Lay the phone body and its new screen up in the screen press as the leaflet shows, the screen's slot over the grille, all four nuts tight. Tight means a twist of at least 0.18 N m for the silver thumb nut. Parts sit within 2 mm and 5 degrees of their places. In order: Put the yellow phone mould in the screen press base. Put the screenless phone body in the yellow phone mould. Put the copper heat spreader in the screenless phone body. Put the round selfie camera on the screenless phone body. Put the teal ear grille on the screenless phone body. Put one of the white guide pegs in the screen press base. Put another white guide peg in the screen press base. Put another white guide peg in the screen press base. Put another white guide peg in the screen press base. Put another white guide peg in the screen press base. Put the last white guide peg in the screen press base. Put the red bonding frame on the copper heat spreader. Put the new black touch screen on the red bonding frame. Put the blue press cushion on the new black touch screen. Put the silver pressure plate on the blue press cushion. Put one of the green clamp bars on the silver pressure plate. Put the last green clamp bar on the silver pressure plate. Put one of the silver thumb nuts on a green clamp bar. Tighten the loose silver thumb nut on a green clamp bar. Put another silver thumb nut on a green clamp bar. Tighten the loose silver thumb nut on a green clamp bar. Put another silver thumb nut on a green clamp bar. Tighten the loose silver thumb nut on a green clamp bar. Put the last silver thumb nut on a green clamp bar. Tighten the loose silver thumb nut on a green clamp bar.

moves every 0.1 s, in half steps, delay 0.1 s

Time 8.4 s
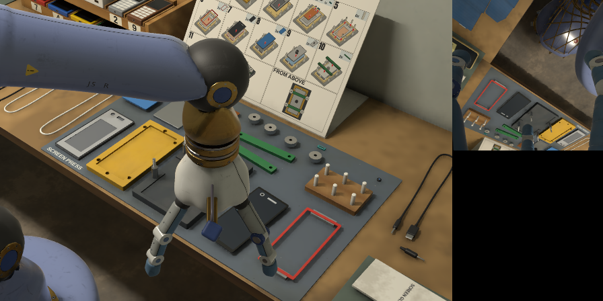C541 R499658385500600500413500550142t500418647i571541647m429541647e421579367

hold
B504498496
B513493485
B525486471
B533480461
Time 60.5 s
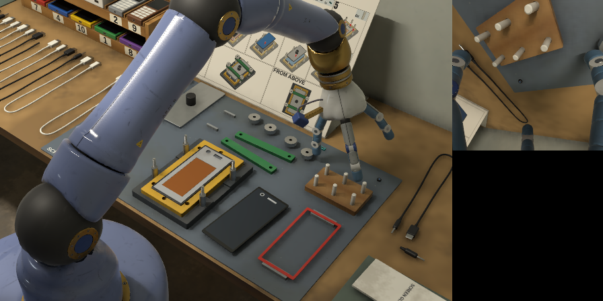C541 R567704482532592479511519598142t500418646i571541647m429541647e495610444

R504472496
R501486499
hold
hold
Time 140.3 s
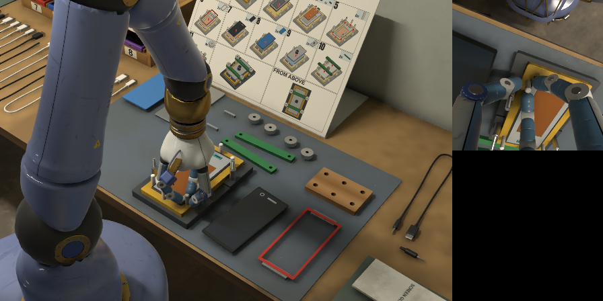C541 R488708456498600498433500575017t500483646i515508646m486508646e468581412

R500492500m499501500
R500480500
R500474500
R500476500
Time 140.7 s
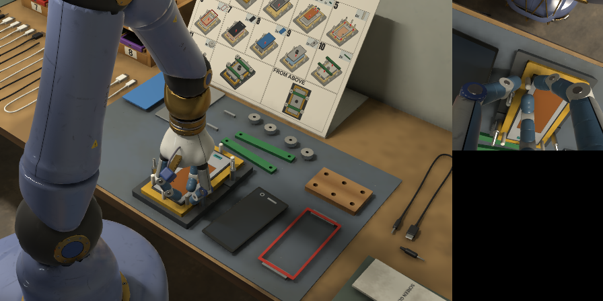C541 R488705456498600498433500575020t500482647i515509646m485509647e466580411

R500482500
hold
hold
hold
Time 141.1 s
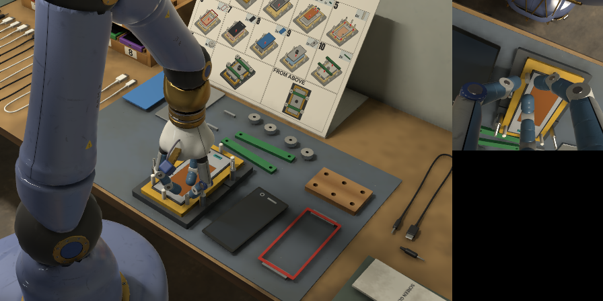C541 R488702456498600498433500575020t500482647i515509646m485509647e463579409

R501488499t500494500i505503500m495503500
R503474497t500489500i510506500m490506500
R512462495500498500500t500485500i514508500m486508500
R524460491500496500500t500483500i515509500m484509500
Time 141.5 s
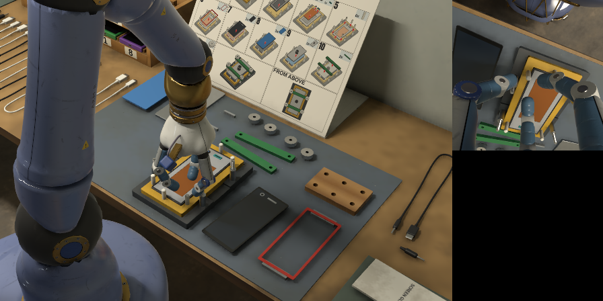C541 R489699456498600498433500575035t500474647i522512646m478513646e461579408

R546472485500496500500t500483500i516509500m484509500
R564490478500494500500t500483500i516509500m484509500
R579504473501492499500t500483500i516509500m484509500
R586510469500492497500t500484500i514509500m485508500
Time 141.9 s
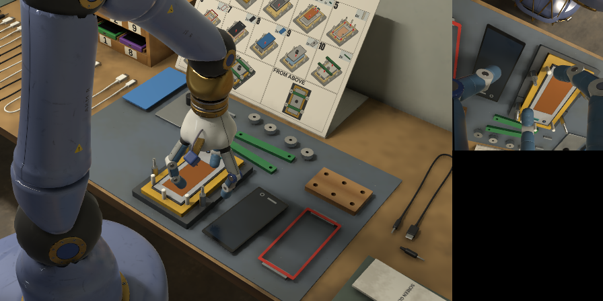C541 R497694453498600498431500572073t500455647i538522647m462522647e460578405

R589510469500492497500
R587512470500492497500i505503500
R587512470500492497500
R587514470501492499500
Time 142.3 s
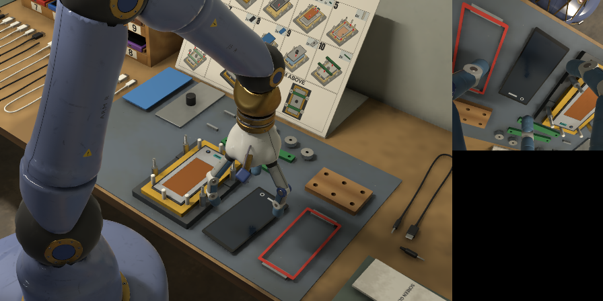C541 R515696447499600499427500568105t500439647i552530647m448530647e470580406

R579524473501492499500
R566536477500494497500e560522494
R543544484500496497500e552522498
R526546490
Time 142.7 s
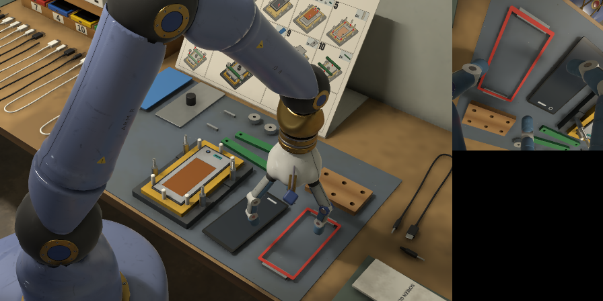C541 R532701441499600499423500564106t500439647i552530647m447530647e482585405

R511536498
R503524500
R500512500
hold
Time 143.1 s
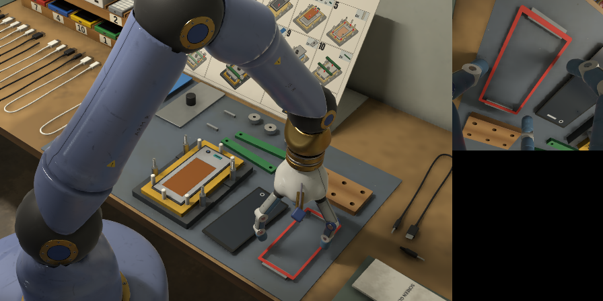C541 R535709439500600499423500563106t500439647i552530647m447530647e489588406

hold
hold
R500510500
R501520499
R501524499
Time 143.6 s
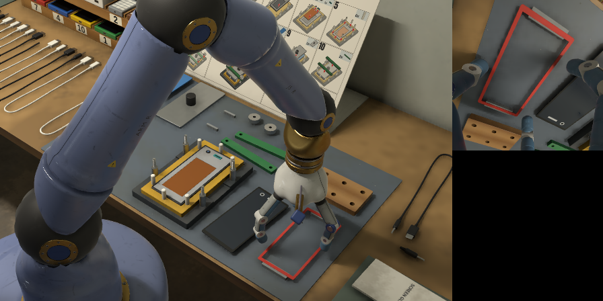C541 R535710439500600499423500563106t500439647i552530647m447530647e490588407

R500520500
R499512501
hold
R500500500
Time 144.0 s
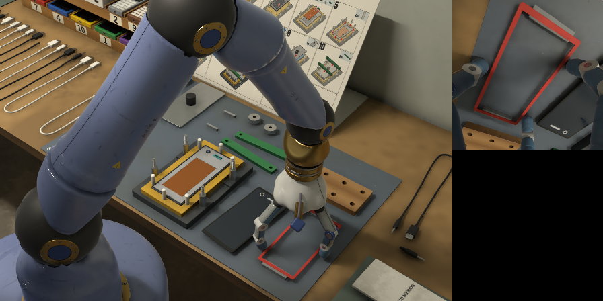C541 R535714439500600499423500563106t500439647i552530647m447530647e492590408

hold
Rt500504500i498499500m502499500
Rt500510500i493496500m507496500
Rt500512500i490494500m510495500
Ri490494500m510495500
Rt500497500i499499500m502499500
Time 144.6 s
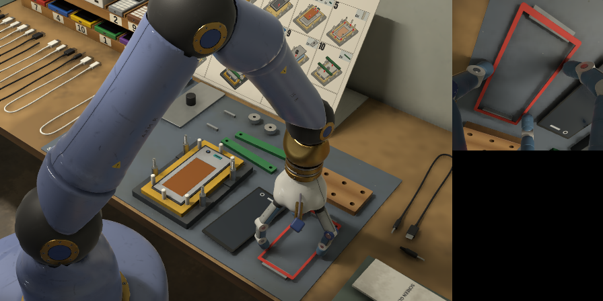C541 R535714439500600499423500563093t500446647i547527647m452527647e492590408

Rt500500499i495497500m505497500
Rt500501500m505496500
Rt500504500i494496500m506496500
Rt500505500i494495499m506495499
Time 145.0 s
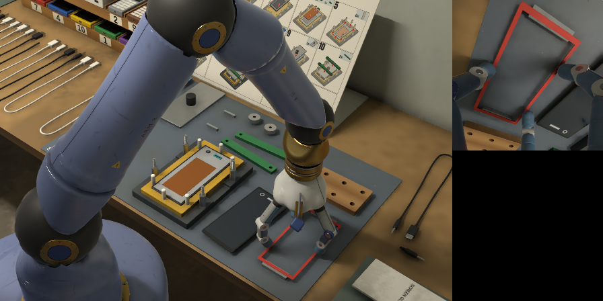C541 R535714439500600499423500563084t500448647i542525647m458525647e492590408

Rt500505500i494495499m506495499
Rt500505499i494496499m506496499
Rt500505500
R500496500
R500490500
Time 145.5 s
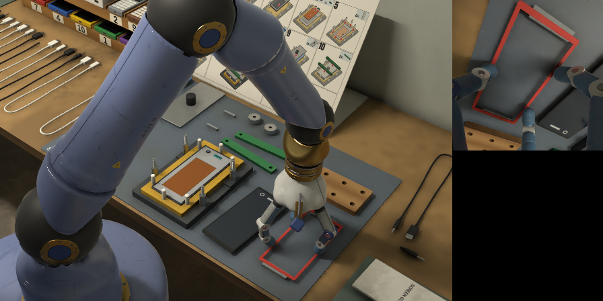C541 R535714439500600499423500563076t500450647i537523646m463523646e492590408

R500480500
R499468501
R488452508
R475442518501498501500
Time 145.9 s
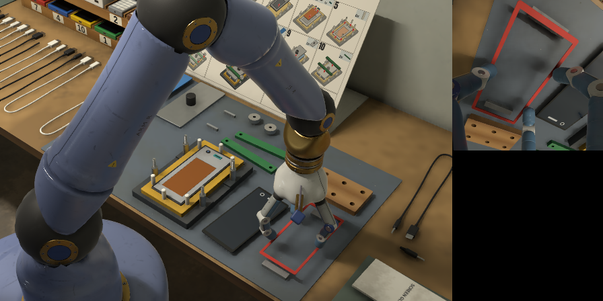C541 R535709440500600499423500563074t500450647i536523646m464523646e490588407

R453450538
R435464553503500503500
R421476562
R416478565503500506500
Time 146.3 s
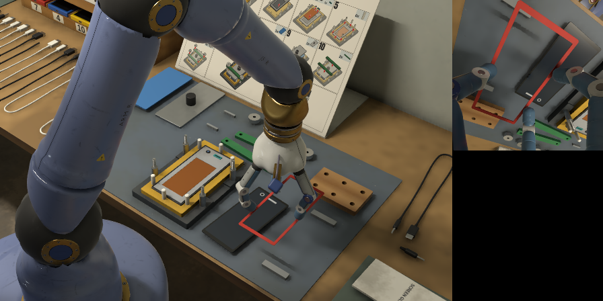C541 R524699448499600501422499563074t500450647i536523646m464523646e480584407

R416480565503500506500
R416480568503500506500
R416482568504500504500
R416482568504500504500
